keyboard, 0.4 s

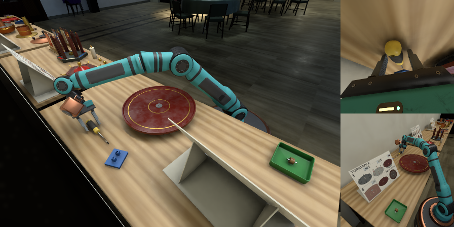R -410 583 568, 38 85 -37, 69 0 72, 55. Base. Camera 603, -1 67 74, 100 2 0

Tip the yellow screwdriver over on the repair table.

> x16
